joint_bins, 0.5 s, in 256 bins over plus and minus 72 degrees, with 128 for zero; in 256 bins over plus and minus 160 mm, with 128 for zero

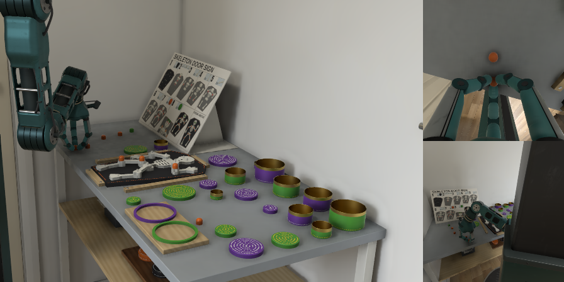R joints -86 -2 121 18 -83 155, 70 335 20, 1 0 -100, 42 -91 0, 10, tips 0 -13 151, 12 7 152, -12 7 151. Torso joints 641. Base. Camera 658 -1321 593, -9 95 -30, 99 10 4

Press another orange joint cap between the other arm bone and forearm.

151 133 138 139 108 119 0 128 128 128 128 128 128 128 128 128 128 128 128 128
